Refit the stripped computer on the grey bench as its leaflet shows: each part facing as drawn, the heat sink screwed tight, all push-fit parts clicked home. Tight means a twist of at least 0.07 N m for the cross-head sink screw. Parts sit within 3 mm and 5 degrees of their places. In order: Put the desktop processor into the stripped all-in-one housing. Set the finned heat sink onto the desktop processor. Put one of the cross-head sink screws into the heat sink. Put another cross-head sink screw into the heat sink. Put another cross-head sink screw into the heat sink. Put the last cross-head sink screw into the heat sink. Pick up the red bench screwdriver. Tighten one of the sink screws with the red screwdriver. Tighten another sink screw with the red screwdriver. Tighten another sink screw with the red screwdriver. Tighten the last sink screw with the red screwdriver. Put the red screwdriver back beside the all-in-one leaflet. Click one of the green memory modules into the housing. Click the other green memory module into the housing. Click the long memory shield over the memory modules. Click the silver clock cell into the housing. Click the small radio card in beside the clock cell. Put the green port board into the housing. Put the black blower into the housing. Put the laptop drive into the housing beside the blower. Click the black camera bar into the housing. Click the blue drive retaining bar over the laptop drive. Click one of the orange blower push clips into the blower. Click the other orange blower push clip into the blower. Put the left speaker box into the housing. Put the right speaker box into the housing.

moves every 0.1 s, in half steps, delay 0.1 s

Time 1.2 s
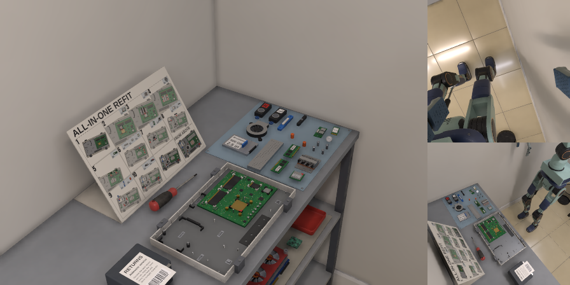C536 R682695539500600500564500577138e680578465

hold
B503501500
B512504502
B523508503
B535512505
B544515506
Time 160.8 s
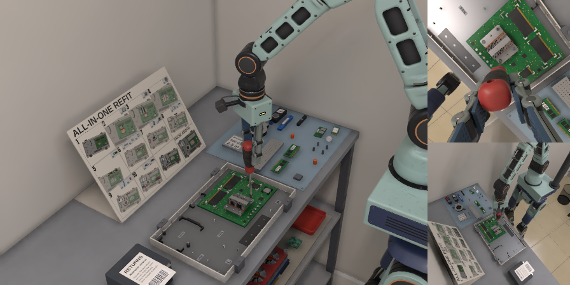C536 R515719532501600498433503574031e573589512

R500500500500388500500
R500500500498388501500
R500498500498388501500e504502515
R500498500500388500500
R499500498500388500500
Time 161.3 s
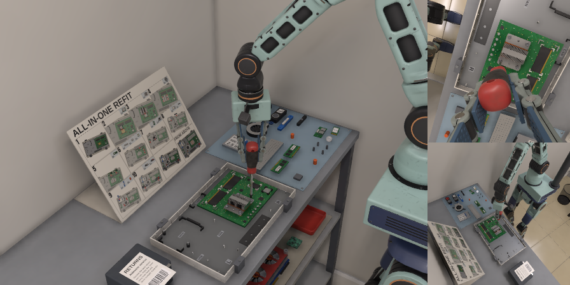C536 R514718533503600499403502477031e575589517

R500500500500388500500
R500500500498386501500
R499502498498396501500
R499510498500436500500e504508525
R500518500500484500500e497510520
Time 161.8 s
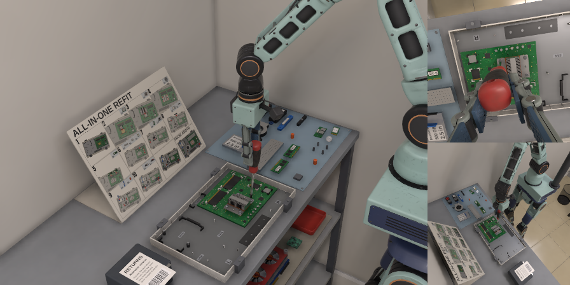C536 R514719532502600502467502406031e577590524

R501512502500540500500
R500504500500576500500
R500504500500560500500
R500504500500524500500
hold
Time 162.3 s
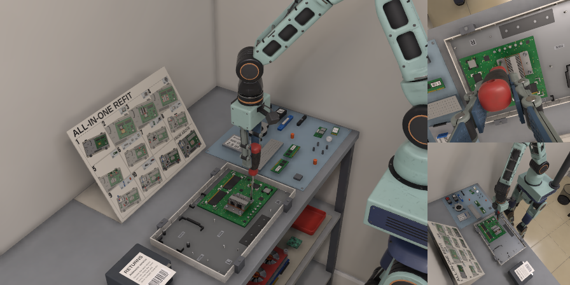C536 R514721532502600501437503422031e576591523

hold
R500504500500548500500
R500504500500596500500
R502504499500614500500
R502504499500616500500
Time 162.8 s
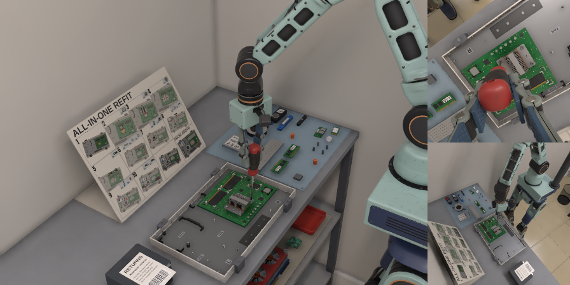C536 R514721533503600500409502458031e575590520

R502504499499616498500
R500504500499614498500
R500504500499616498500
R502504499499608498500
R502504499502572499500
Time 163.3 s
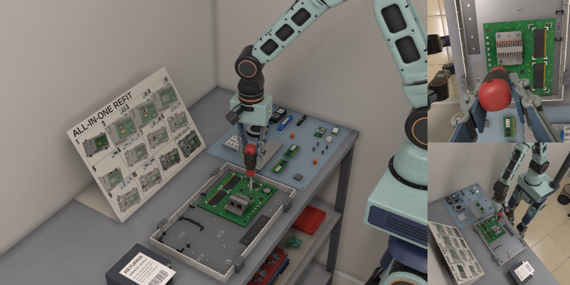C536 R515721532501600497418503557031e573589515

hold
R501504502499510498500
hold
hold
R502482499502492499500
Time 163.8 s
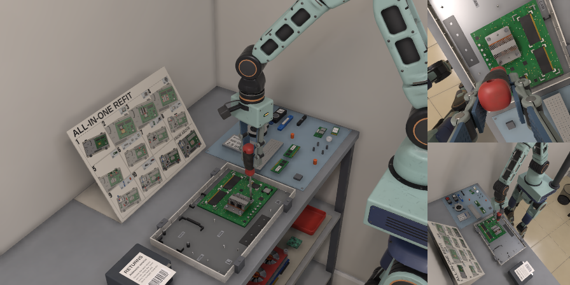C536 R515721532501600497431503572031e573589514

R500464500502476499500
R493460498500450500500
R485478494499430498500
R477492493500418500500
R474498492500418500500
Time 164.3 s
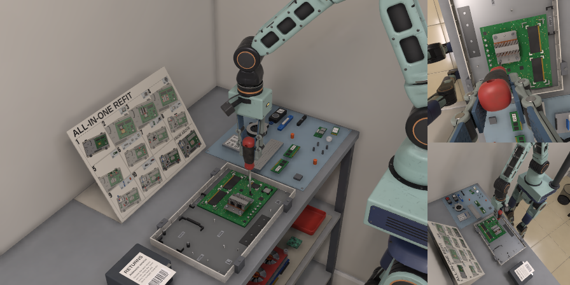C536 R512714532502600498407503537031e575588515

R476500491500418500500
R476500491501418502500e488508507
R474500489500418503500
R474500489500418503500
R474500492500418500500
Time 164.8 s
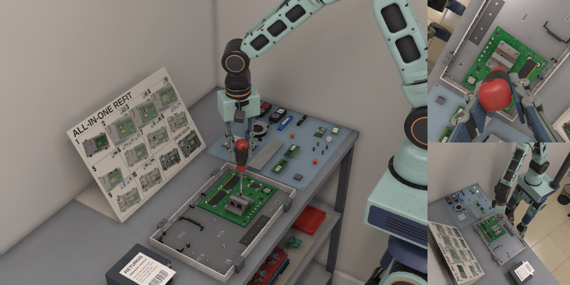C536 R505714529503600500408502460031e572591518

R474500492500416500500
R476500491500418500500
R476500491500418503500
R480508493500432503500
R484514495500446500500
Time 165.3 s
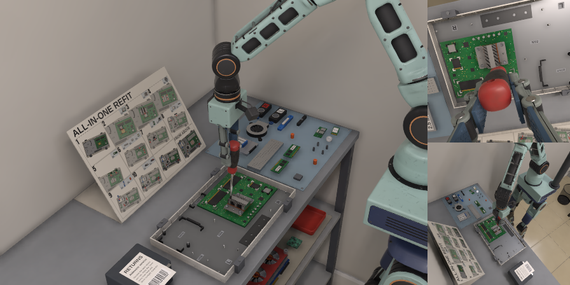C536 R499714527501600502463502407031e569594523

R490510497500470500500
hold
hold
R502500499500500500500
hold
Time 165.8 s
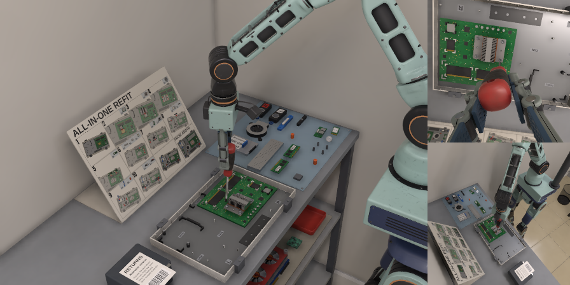C536 R497716526500600502481502402031e568595525

R500506500
R502516499500500497500
R502522499
R500520500
R500512500500526500500
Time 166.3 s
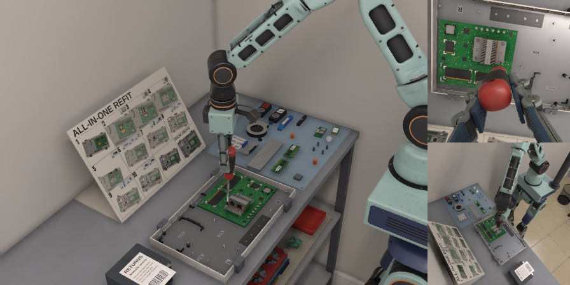C536 R497720526502600502481503402031e566597526

R501508502500570500500
R500508500500602500500
R500508500502614499500e486496465
R500506500502612499500e486498465
R500506500502614499500
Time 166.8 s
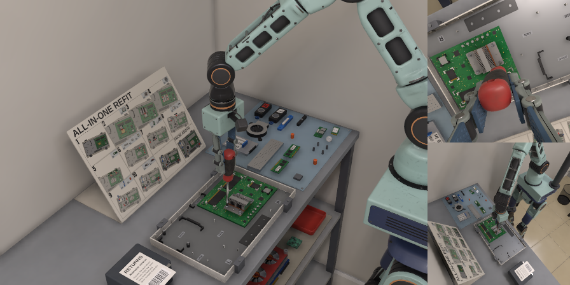C536 R497720526503600500418502443031e564596519

R501506502502614499500
R503506500502616499500
R503506500502616499500
R502506499500612497500
R500506500500612497500
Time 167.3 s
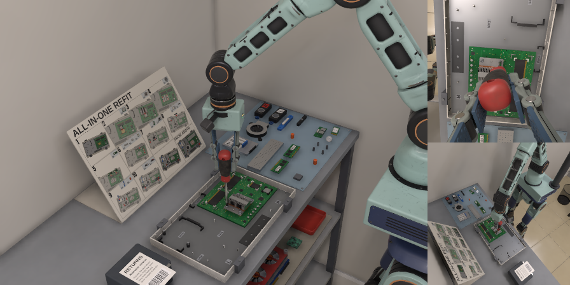C536 R497720526501600498411502545030e562595513

R502506499500614497500
R503506500500614497500
R502506499500612497500e491500464
R502506499500614497500
R502506499502616499500
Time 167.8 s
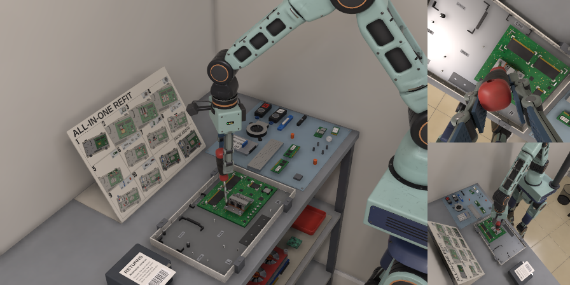C536 R497720526499600497496503600030e561595504

R502506499500614500500
R502506499499614498500
R502506499499616498500
R500504497500616500500
R500504497500614500500
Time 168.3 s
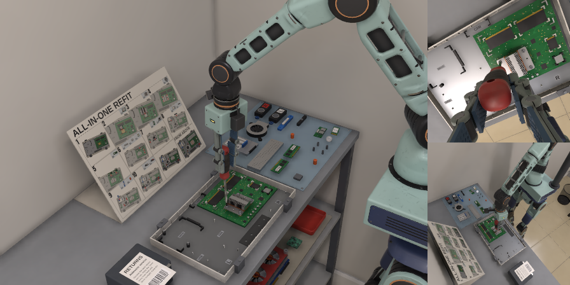C536 R497720526497600499586503551030e559595496

R499504498500614500500e483512455
R499504498500614500500
R499504498500612500500
R499504498500616500500
R499504498500614500500
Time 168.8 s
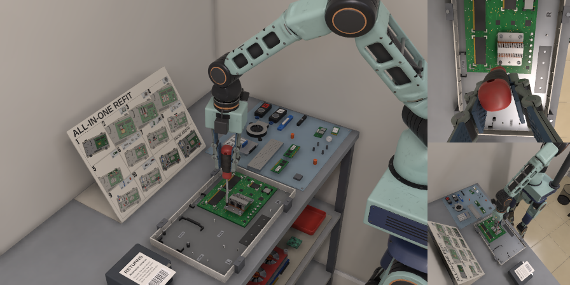C536 R497720526498600501586502449030e556598485

R499504498503614500500
R499504498503612500500
R500504500503612500500
R498504501502614499500
R498498501502590499500e485528464
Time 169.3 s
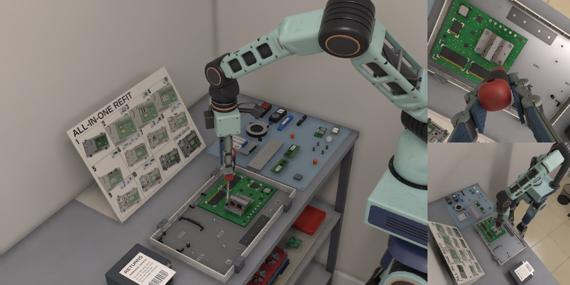C536 R497720526501600502497502400031e551605475

R500488500503542500500
R500484500503486500500
R502488499502430499500
R500498500500398500500
R500500500498390501500
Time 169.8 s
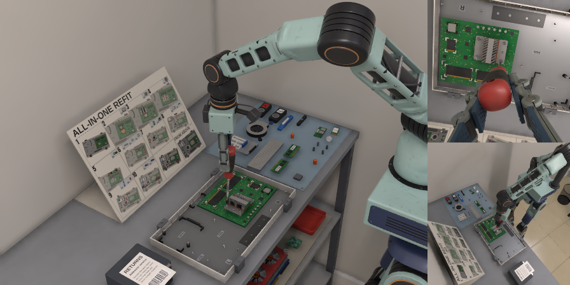C536 R497718526502600503503503400031e553602476

R500498500499390498500
R500498500499386498500
R500500500500388500500
R500500500498388501500
R502500499497386500500e512488536
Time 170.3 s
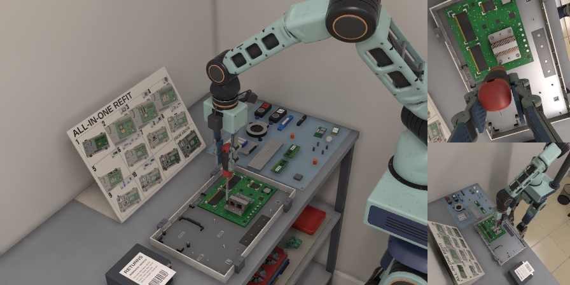C536 R497718526498600502589503454031e558596487

R500500500499388498500
R500500500500388500500
R501498502500390500500
R501500502500388500500
R500500500500388500500
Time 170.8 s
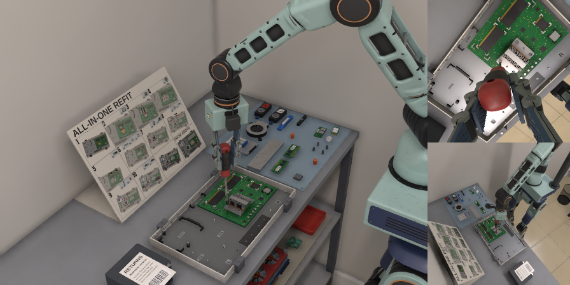C536 R497718526498600499583502555031e561594497

R500500500499388498500
R500498500499388498500
R500500500498388501500
R500500500498388501500
R500500500500388500500e500502523
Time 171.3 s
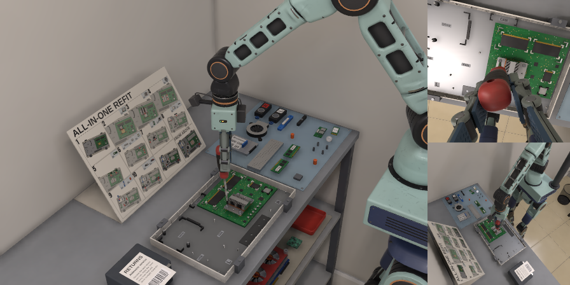C536 R497718526500600497492503600031e562594506

R500500500500386500500
R499500498500388500500
R500500500500388500500
R500500500500388500500
R500500500498388501500
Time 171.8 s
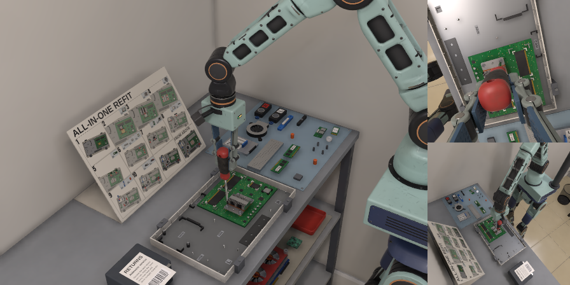C536 R497718526503600498409503540031e563595513

R500500500498388501500
R500500500500388500500e503502518
R502498499500386500500
R500498497500388500500
R500500500500388500500
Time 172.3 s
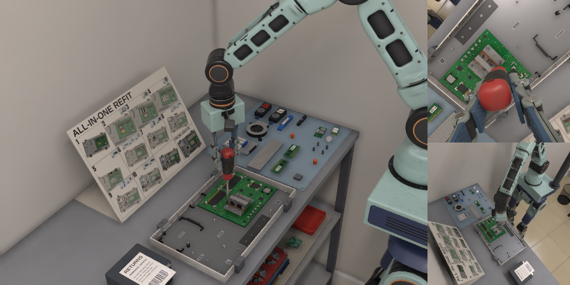C536 R497718526503600501421503438031e565595519

R500500500498390501500
R500506500498414501500
R500516500500458500500e499512526
R500518500499514498500
R500508500499566498500
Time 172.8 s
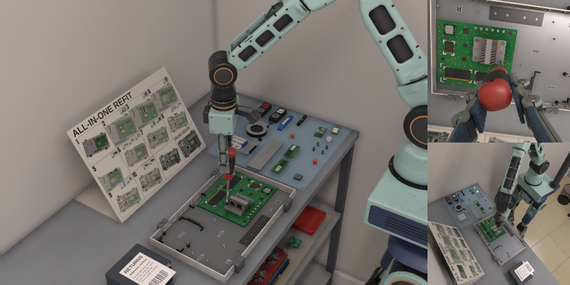C536 R497720526502600502479503402031e566597525

R500506500500572500500
R502506499502538499500
hold
R501506502500504500500
R501506502500502500500
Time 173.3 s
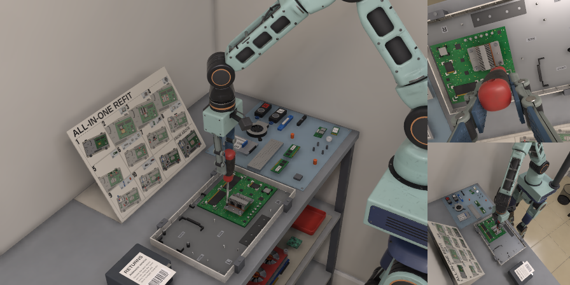C536 R497720526502600501445503417030e565597523

hold
hold
R500506500500548500500
R500506500500596500500
R500506500502614499500
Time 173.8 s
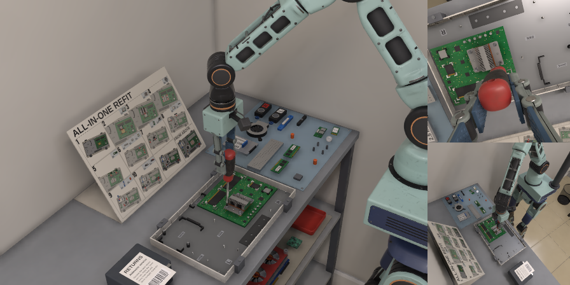C536 R497720526502600500426502433030e564596521

R500506500502614499500
R500506500500616497500
R500506500500616497500
R500506500500616497500
R500506500502616499500
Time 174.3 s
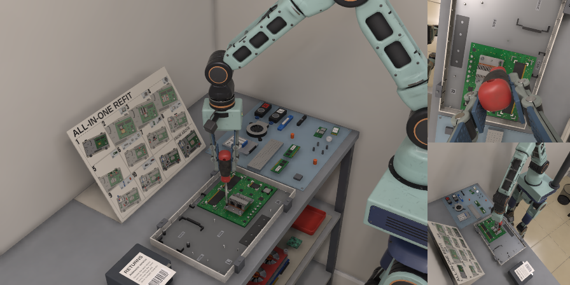C536 R497720526502600498405503532030e562596514

R500506500500618497500
R500506500500618497500
R503506500500614497500e491500464
R503506500502616499500
R502506499500616497500
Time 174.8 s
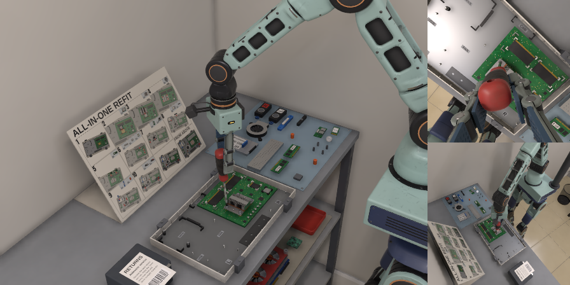C536 R497720526499600497484503599030e561595506

R500506500500616497500
R502506499499616498500
R502506499500616500500
R502506499500614500500
R500504497499616498500
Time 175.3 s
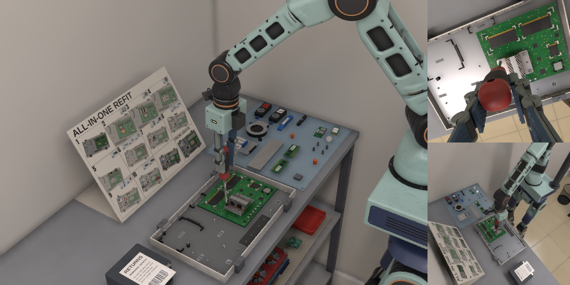C536 R497720527497600499579503561030e560595498

R499504498500616500500
R500504497500618500500e485512454
R500504497500614500500
R499504498500616500500
R499504498500616500500
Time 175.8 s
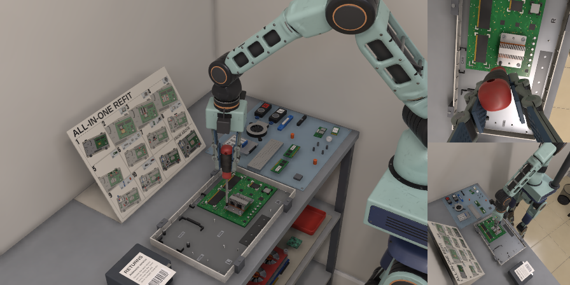C536 R497720526498600501592502460030e556598487

R499504498503618500500
R499504498503614500500
R499504498503616500500
R497504500502616499500
R497502500502608499500
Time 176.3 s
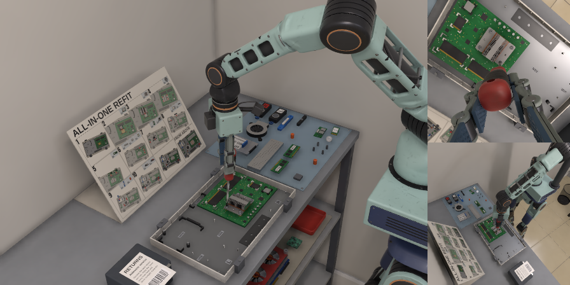C536 R497720526501600502508502400030e552604476

R499492498503568500500
R500484500503518500500
R500486503500458500500e511488504
R498494501500410500500
R500500500500390500500
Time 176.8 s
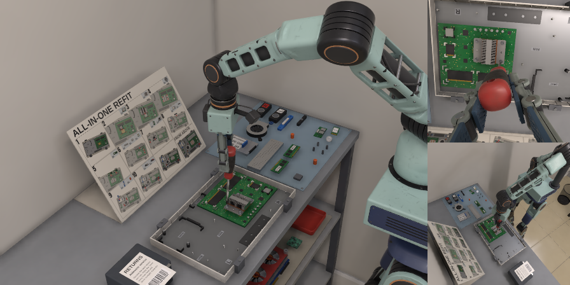C536 R497718526502600502491502400030e553603475

R500498500500388500500
R500498503498390501500
R498498501498388501500
R500500500499386498500
R500500500499386498500
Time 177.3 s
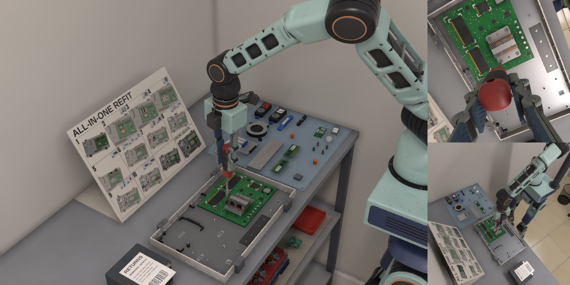C536 R497718526498600502583502444031e558597487

R498500501498388501500
R501500502498388501500
R500498500500388500500
R500500500500388500500
R500500500499388498500e503498528
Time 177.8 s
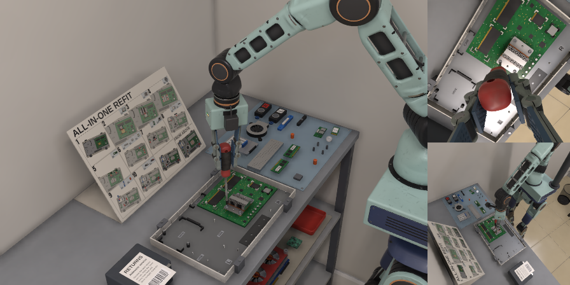C536 R497718526498600499589502546031e561594498

R500500500497386500500
R499500498498388501500
R497500500498386501500
R499500498500388500500
R502500499500386500500
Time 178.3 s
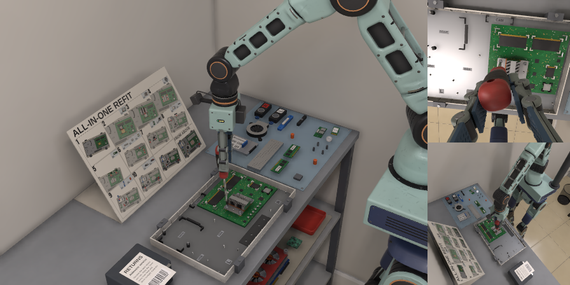C536 R497718526500600497502503600031e561594506

R502498499500386500500
R500498500498388501500
R499500498498388501500
R500500500498388501500e503502518
R502500499500390500500
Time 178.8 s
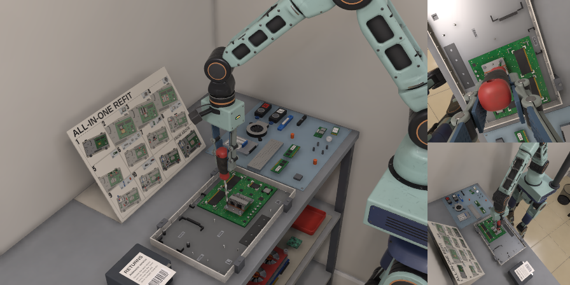C536 R497718526503600497413504549031e563595513

R500500497500388500500
R500500500500388500500
R500500500498390501500
R502500499498386501500
R503500500498388501500
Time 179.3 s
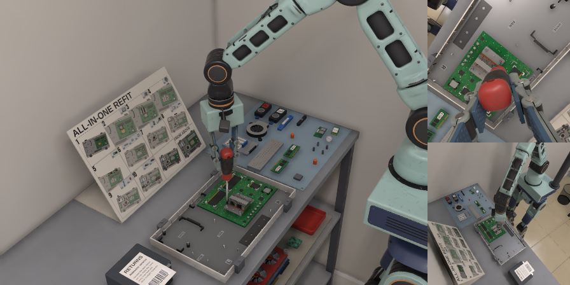C536 R497718526503600501415503448031e564596519

R501500502498388501500
R500502500498394501500
R500510500500436500500e502508526
R500518500500486500500e495510519
R499514498500542500500
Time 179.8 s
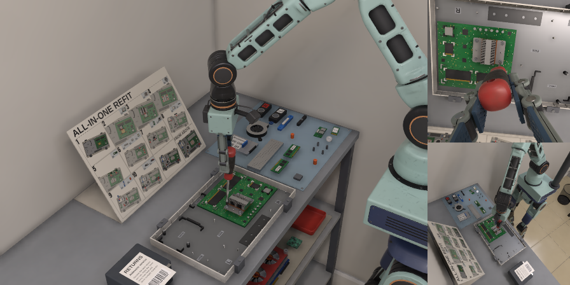C536 R497720526502600502480503402031e566597526

R500506500500578500500
R500506500500560500500
hold
hold
R500506500500502500500
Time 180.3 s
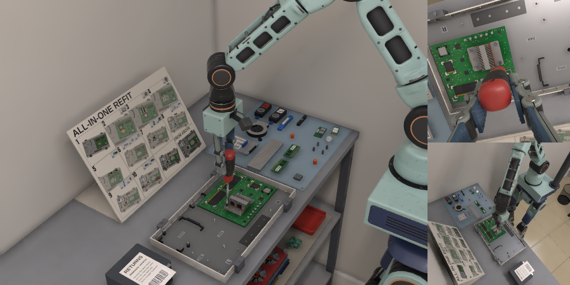C536 R497720526502600501445503417031e565597524

R502506499500510500500
R500506500500550500500
R500506500500592500500
R499506498500610497500
R499506498500614497500
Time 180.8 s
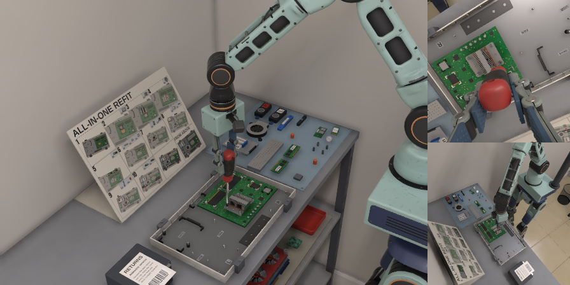C536 R497720526503600500413502450031e563596520

R500506500502614499500
R502506499500616500500
R502506499500616500500
R500506500500616497500
R500506500500618497500
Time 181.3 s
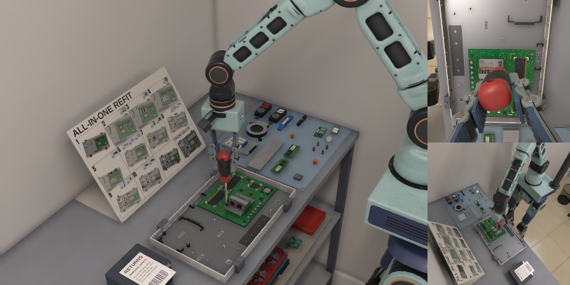C536 R497720526501600498415502552030e562595513

R500506500500616497500
R502506499499614498500
R502506499499614498500e492500463
R502506499499618498500
R500506497500616497500
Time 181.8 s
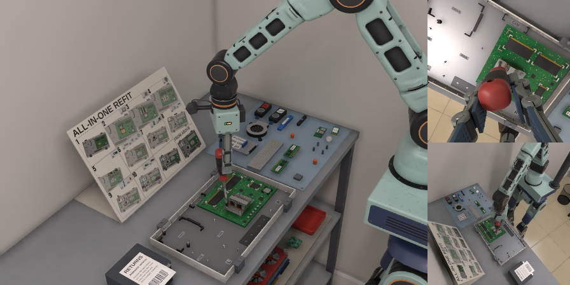C536 R497720527499600497505503600030e561595505

R500506497499616498500
R502506499500616500500
R500506497500614500500
R500506497500616500500
R500506497500614500500
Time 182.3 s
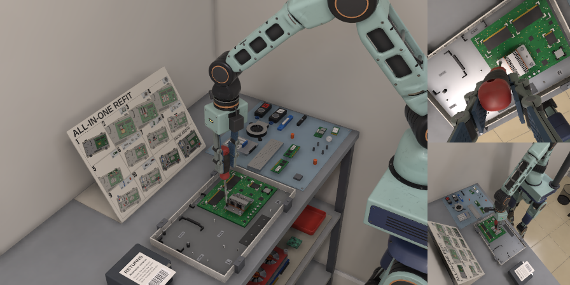C536 R497720526498600499590502543030e559595496

R500506497500616500500
R500504497500616500500
R499504498500616500500
R499504498500614500500
R499504498501614502500e484522452
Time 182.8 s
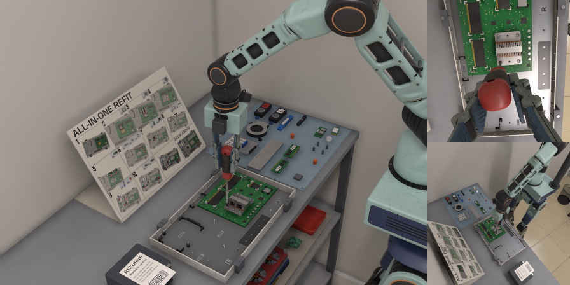C536 R497721526499600501581501441030e556598486

R499504498501616502500
R498504497503614500500
R498504497502616499500
R497502500503610500500
R499494498501568502500
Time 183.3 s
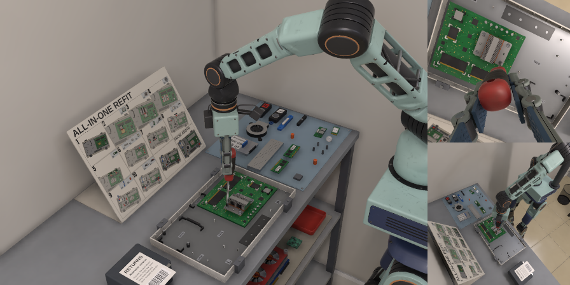C536 R497721526502600502487502401030e551605475

R500484500501516502500
R498484501500458500500
R500494500500412500500
R498500501500392500500
R501500502500388500500
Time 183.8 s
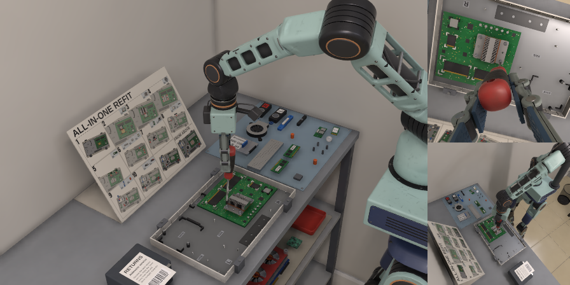C536 R497719526501600502512502401031e554601479

R500498500500388500500
R500498500498388501500
R500500500497388500500
R500500503499388498500e509488536
R498500501500388500500
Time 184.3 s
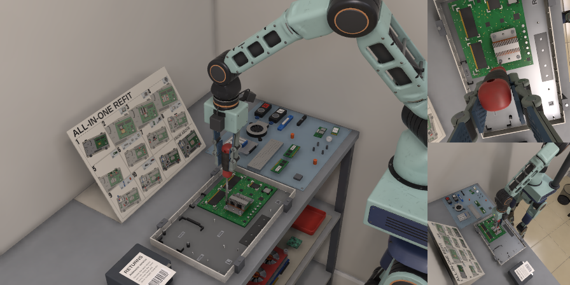C536 R497719526498600501593502463031e558596490

R500498500498386501500
R501500502498388501500
R500500500498388501500
R499500498500388500500
R499500498500388500500
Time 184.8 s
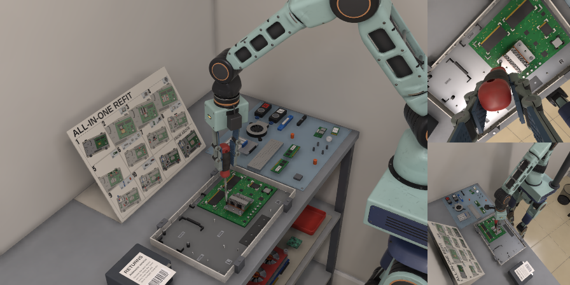C536 R497719526497600498577503564031e561594500

R500500500500388500500
R498498501500388500500e501502524
R497498500500386500500
R499500498500388500500
R502502499500388500500
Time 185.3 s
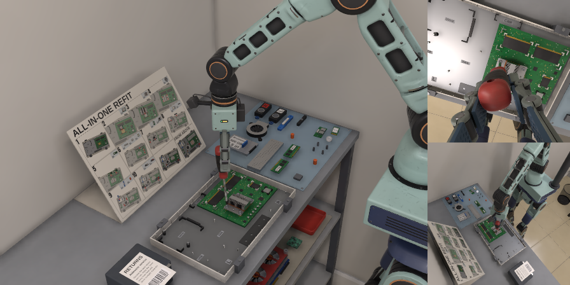C536 R497718526500600497481503598031e562594508

R502500499498388501500
R500500500498388501500
R500500500500386500500
R502500499500386500500
R502498499500390500500
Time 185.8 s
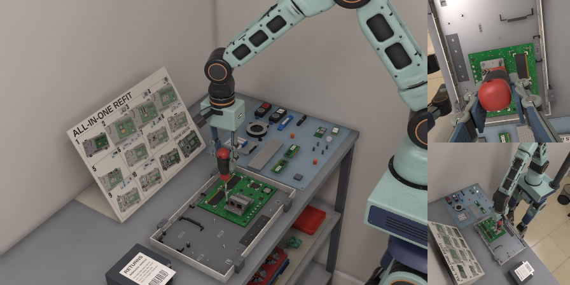C536 R497719526503600498405503530031e563595515

R502500499500388500500e503502518
R500500500498388501500
R500500500498388501500
R503500500498388501500
R502500499500390500500
